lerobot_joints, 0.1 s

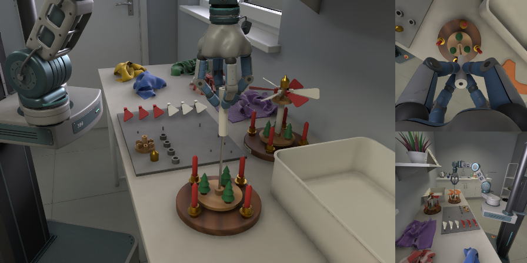R joints 53 -49 28 64 -5 85 67, 612 -162 293, 5 0 -100, 39 -92 2, 15, tips 0 -16 157, 16 0 157, 0 17 157, -17 0 157. Torso joints 581. Base. Camera 683 -854 563, -16 88 -45, 98 19 3
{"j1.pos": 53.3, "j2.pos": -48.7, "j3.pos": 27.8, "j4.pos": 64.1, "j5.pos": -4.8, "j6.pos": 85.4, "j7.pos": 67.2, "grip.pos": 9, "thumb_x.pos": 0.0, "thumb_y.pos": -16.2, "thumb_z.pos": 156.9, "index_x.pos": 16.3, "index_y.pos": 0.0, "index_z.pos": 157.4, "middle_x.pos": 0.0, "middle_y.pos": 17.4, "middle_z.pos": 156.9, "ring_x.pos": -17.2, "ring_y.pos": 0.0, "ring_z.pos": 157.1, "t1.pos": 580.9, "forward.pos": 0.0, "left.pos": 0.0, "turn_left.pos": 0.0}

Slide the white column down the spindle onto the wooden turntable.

{"j1.pos": 52.6, "j2.pos": -47.6, "j3.pos": 28.4, "j4.pos": 63.4, "j5.pos": -5.7, "j6.pos": 86.0, "j7.pos": 67.8, "grip.pos": 0, "thumb_x.pos": 0.0, "thumb_y.pos": -9.2, "thumb_z.pos": 153.8, "index_x.pos": 4.3, "index_y.pos": 0.0, "index_z.pos": 151.3, "middle_x.pos": 0.0, "middle_y.pos": 5.5, "middle_z.pos": 150.9, "ring_x.pos": -5.2, "ring_y.pos": 0.0, "ring_z.pos": 151.1, "t1.pos": 580.9, "forward.pos": 0.0, "left.pos": 0.0, "turn_left.pos": 0.0}
